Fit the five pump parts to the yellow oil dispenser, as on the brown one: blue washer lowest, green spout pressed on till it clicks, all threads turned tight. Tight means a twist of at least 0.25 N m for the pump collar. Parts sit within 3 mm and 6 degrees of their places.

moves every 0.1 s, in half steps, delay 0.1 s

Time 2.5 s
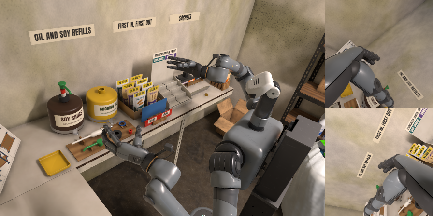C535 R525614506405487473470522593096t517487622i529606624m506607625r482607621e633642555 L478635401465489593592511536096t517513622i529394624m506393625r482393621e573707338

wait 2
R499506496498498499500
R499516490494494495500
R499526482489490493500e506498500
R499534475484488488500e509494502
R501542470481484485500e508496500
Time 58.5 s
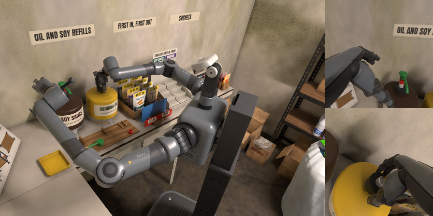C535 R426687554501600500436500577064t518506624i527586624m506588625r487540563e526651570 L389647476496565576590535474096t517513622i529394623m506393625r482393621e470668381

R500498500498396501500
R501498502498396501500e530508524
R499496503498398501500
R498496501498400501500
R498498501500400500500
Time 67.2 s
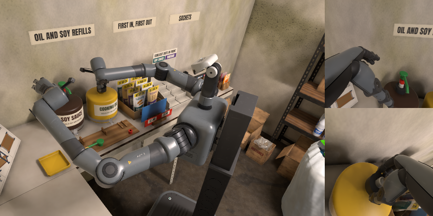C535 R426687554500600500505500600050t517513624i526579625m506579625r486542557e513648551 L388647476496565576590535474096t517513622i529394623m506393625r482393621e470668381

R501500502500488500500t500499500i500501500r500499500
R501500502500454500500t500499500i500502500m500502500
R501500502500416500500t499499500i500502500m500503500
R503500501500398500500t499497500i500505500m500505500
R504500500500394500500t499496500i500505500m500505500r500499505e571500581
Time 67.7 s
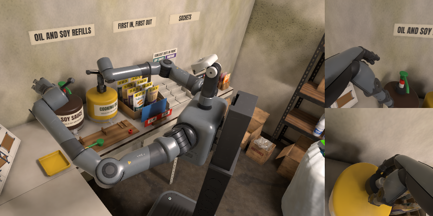C535 R425687554500600500462500593056t517509624i527582625m506582625r487542557e519647561 L388647476497565576590535474096t517513622i529394623m506393625r482393621e470668381

R502498499498394501500r500498506
R501498497498394501500t500499500r500499507
R501500497500392500500r500500505
R502500499500394500500t501501500e533508525
R501498502498396501500r500500502
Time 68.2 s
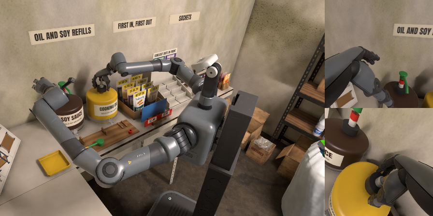C535 R426687554501600501402501519063t516506624i527586625m506586625r487540565e535650578 L389647476497565576590535474096t517513622i529394623m506393625r482393621e470668381

R500496500498398501500
R499500498500398500500
R499500498500400500500
R499500498498432501500
R501500497498472501500
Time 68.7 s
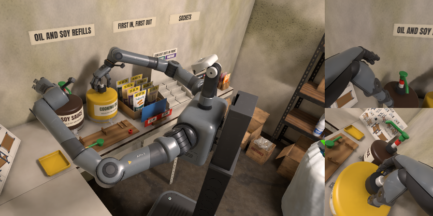C535 R426687554501600500426501433063t517507624i527586625m506586625r487540566e530654575 L388647476496565576590535474096t517513622i529394623m506393625r482393621e470668381

R502498499
hold
hold
hold
Rt500504500i500495500m500495500
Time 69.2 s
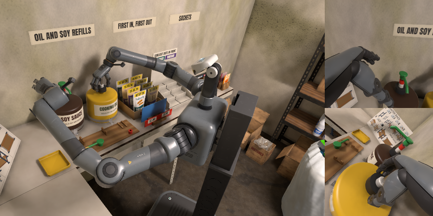C535 R426687554500600500430500429063t517507624i527586625m506586625r487540566e528654572 L389647476496565576590535474096t517513622i529394623m506393625r482393621e470668381

R501500502500502500500t500505500
R501500502500504500500t500505500i500495500m500495500
Rt500504500i500495500m500495500
R500500500500502500500t500504500i500499500m500499500
R501500502500510500500t500503500i500499500m500498500
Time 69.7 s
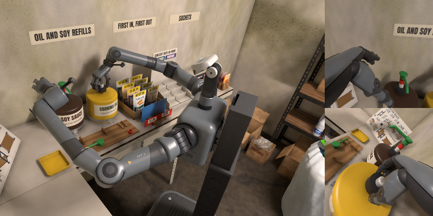C535 R426687554500600500429500430053t517511624i527581625m506581625r487540566e528654573 L389647476496565576590535474096t517513622i529394623m506393625r482393621e470668381

R501500502500544500500t501512499i500495500m500495499r500500498
R501500502500580500500t501520498i499490499m500490498r500500497e548480537
R501500502500596500500t501522496i499488498m500489497
R500500500500600500500t501523496i499486498m500487497r500500497
R500500500498602501500r500500497
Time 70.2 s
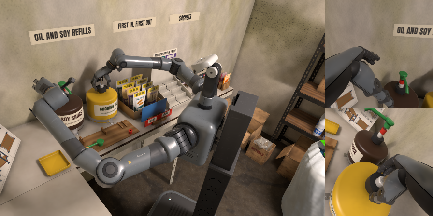C535 R426687554501600500402501482050t517514624i527581625m506580625r487540564e536651579 L389647476496565576590535474096t517513622i529394623m506393625r482393621e470668381

R498500501499606503500t502522496
R498500501500606500500r500500497
R499500503500606500500e449486455
R499500503500606500500
R499500503500606500500m500489497r500501498
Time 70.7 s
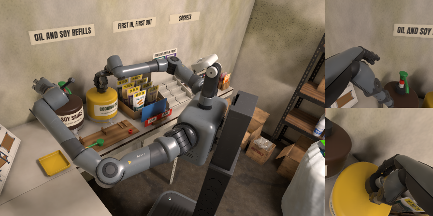C535 R426687554501600499431501572050t517513624i527580625m506579625r487540559e529647573 L388647476496565576590535475096t517513622i529394623m506393625r482393621e470668381

R499500503501604502500e432498417
R501500502501602502500
R501500502500568500500i499489499m500490498r500501499
R501498502500528500500
hold
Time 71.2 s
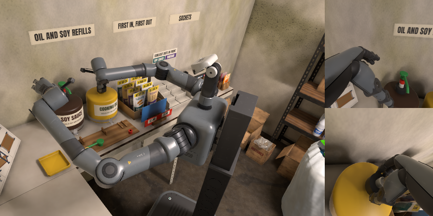C535 R426687554500600500504500600050t516513623i526579625m506579624r487542557e514647552 L388647476496565576590535475096t517513622i529394623m506393625r482393621e470668381

hold
R501500502t503521497i499491499m500491498r500501499
R501500502500496500500t501509499i500496499m500496499r500501500
Rt500499500i500501500m500501500r500499500
R501500502500490500500i500501500r500499501
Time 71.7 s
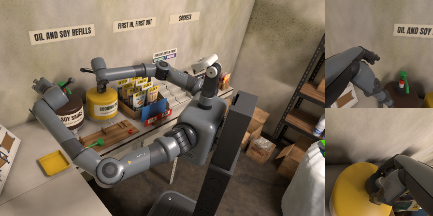C535 R426687554499600500504500600051t517512623i527580625m506579625r486543557e513647552 L388647476496565576590535474096t517513622i529394623m506393625r482393621e470668381

R500500500500454500500t499499500i500502500m500502500
R500500500500416500500t499499500i500502500m500503500e555488581
R503498501500398500500t499496500i500505500m500505500
R503498501500394500500t500496500i500505500m500505500r500499504
R502500499500394500500r500499505
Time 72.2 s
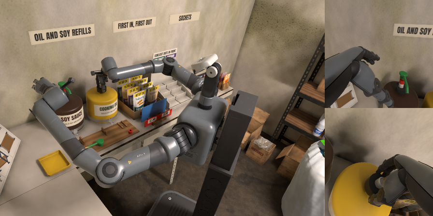C535 R426687554500600500444500583060t516508624i527584625m506584625r487542558e523646566 L389647476496565576590535474096t517513622i529394623m506393625r482393621e470668381

R501500497500394500500t501500500r500499506e557508553
R501500497500394500500r500499505
R500498500500394500500r500500504
R501498502498398501500
R500500500498402501500
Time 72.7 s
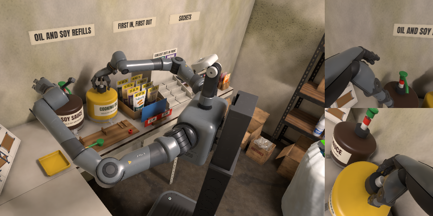C535 R426687554501600501400501499063t517507624i527586625m506586625r487540566e536649579 L389647476496565576590535474096t517513622i529394623m506393625r482393621e470668381

R499500498498402501500r500500501
R499500498500404500500
R499500498500430500500
R501500497498468501500
R502498499
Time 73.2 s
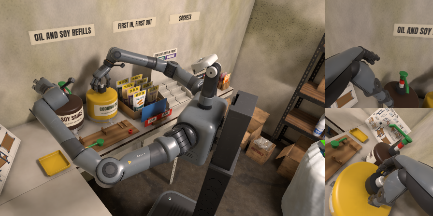C535 R426687554500600500429500430063t517507624i527586625m506586625r487540567e529654573 L388647476496565576590535475096t517513622i529394623m506393625r482393621e470668381

hold
hold
hold
R498500501502502499500t500504500i500496500m500496500
Rt500505500i500495500m500495500
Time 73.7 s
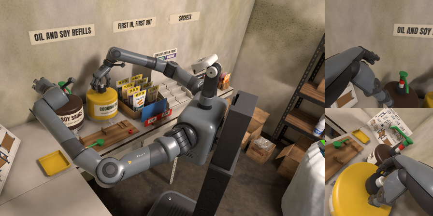C535 R426687554500600500430500429063t517507624i527586625m506586625r487540567e528654573 L388647476496565576590535474096t517513622i529394623m506393625r482393621e470668381

R500500500500502500500t500505500i500495500m500495500
R502500499500504500500t500505500i500495500m500495500e502492503
Rt500504500i500495500m500495500
R501500502500508500500i500498500m500498500
R501500502500544500500t501512499i500495500m500495499r500500498
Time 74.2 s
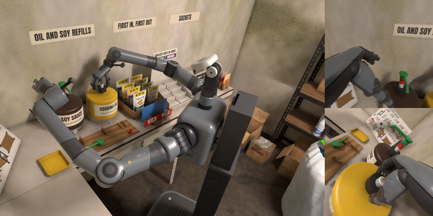C535 R426687554500600500428500431052t516511624i527580625m506580625r487540567e529653573 L388647476496565576590535474096t517513622i529394623m506393625r482393621e470668381

R501500502500580500500t502521497i499491499m500491498r500500497
R501500502498594501500t502523497i499490499m500490498
R501500502498596501500t502523496i499487498m500488497r500500497
R500500500500600500500m500487497r500500497
R498500501500604500500r500500497e484476484
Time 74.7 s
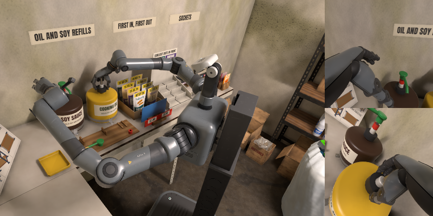C535 R426687554501600500400501500050t517514624i527581625m506580625r487540563e537649579 L389647476496565576590535474096t517513622i529394623m506393625r482393621e470668381

R498500501498606501500r500500497
R499500503498606501500
R499500503500604500500m500488497r500501497e442486443
R499500503500606500500
R499500503500606500500
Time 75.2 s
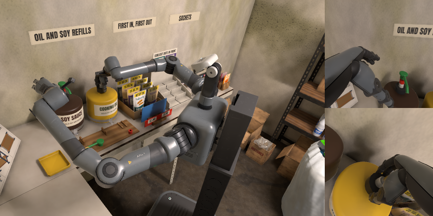C535 R426687554501600499445501583050t517513624i527580624m506579624r487541558e527645570 L389647476496565576590535475096t517513622i529394623m506393625r482393621e470668381

R499500503500604500500m500489498r500501499
R501498502500574500500
R501498502502530499500
hold
hold
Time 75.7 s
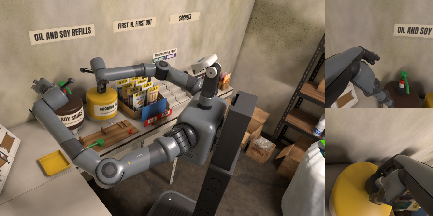C535 R426687554501600500505500600050t516513623i526579624m506579625r487542557e513647551 L388647476496565576590535474096t517513622i529394623m506393625r482393621e470668381

Rt502522497i499490499m500491498r500501499
R501500502500498500500t501510499i500496500m500496499
Rt499500500i500501500m500501500r500499500
R501500502498490501500t500499500r500499501
R501500502500452500500t500499500i500502500m500502500e531488551
R500500500500414500500t500498500i500502500m500502500
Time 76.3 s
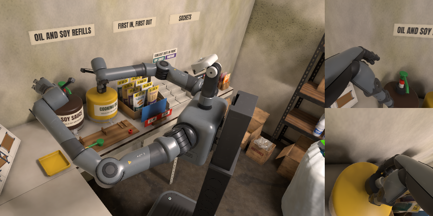C535 R425687554500600500497500600053t516510624i527580625m506580625r487542557e514647552 L388647476496565576590535474096t517513622i529394623m506393625r482393621e470668381

R503500501500398500500t500497500i500504500m500504500
R503500501500394500500t500496500i500505500m500506500r500499504e571500581
R502500499498392501500t500498500r500498506
R501500497498392501500m500502500r500498506
R501500497500392500500r500499505e548508540
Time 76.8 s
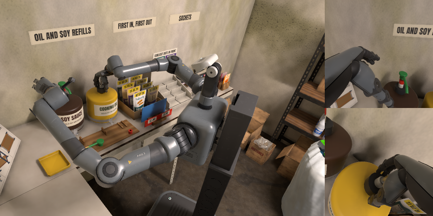C535 R426688554501600500417501555063t516506624i527586625m506586625r487540562e530646573 L389647476497565576590535474096t517513622i529394623m506393625r482393621e470668381

R502498499500394500500t500501500
R500498500498398501500r500500502
R500500500498402501500
R500500500498404501500
R499500498498404501500
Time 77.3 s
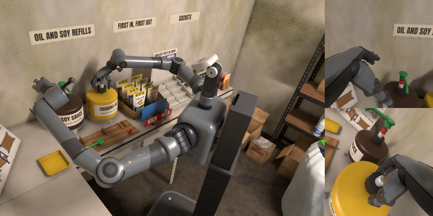C535 R426687554501600501407501463063t516507624i527586625m506586625r487540566e536650579 L389647476496565576590535474096t517513622i529394623m506393625r482393621e470668381

R501500497498428501500
R501500497500468500500
hold
hold
R500498500500500500500
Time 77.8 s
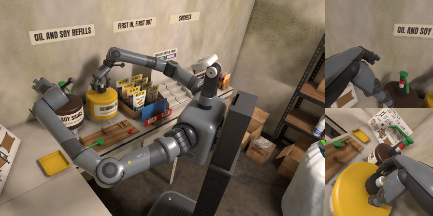C535 R426687554501600500430500429063t516507624i527586625m506586625r487540566e528653573 L389647476496565576590535475096t517513622i529394623m506393625r482393621e470668381

hold
Rt500503500i500497500m500497500
R500500500t500505500i500495500m500495500
R501500502500502500500i500495500m500495500
R501500502500504500500t500505500i500495500m500495500
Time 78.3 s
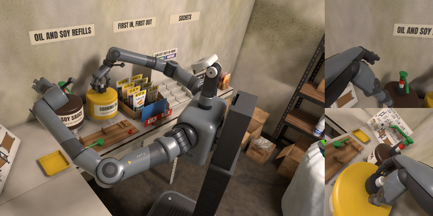C535 R426687554501600500430500429056t516510624i527583625m506583625r487540566e528653573 L389647476496565576590535474096t517513622i529394623m506393625r482393621e470668381

Rt500504500i500499500m500495500
R501500502500502500500t501500500m500499500
R501500502500512500500t501509500i500496500m500496499r500501499
R501500502500546500500t502518498i499491499m500492498r500500497e531486526
R501500502500578500500t502523496i499489498m500489497
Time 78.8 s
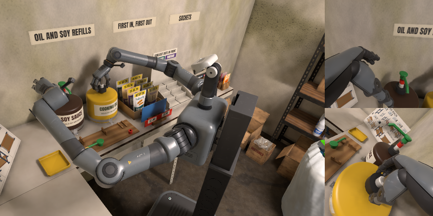C535 R426687554501600500423501436052t517512624i527581625m506580625r487540565e529653574 L388647476496565576590535474096t517513622i529394623m506393625r482393621e470668381

R501500502501592502500i499489499r500500497
R500498500500596500500t501522496i499487498m500488497r500500497
R500498500498598501500r500500497
R498500501498602501500r500500497
R498498501498606501500i499487499r500500497e467482470
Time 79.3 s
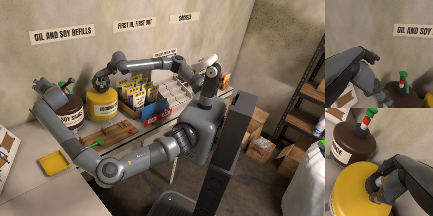C535 R426688554501600500402501519050t517514623i527581624m506580624r487540561e537647579 L388647476496565576590535474096t517513622i529394623m506393625r482393621e470668381

R499498503501606502500
R499498503501606502500e440486442
R499498503500606500500t501523496m500489498r500501499
R499498503500604500500
R499498503500604500500
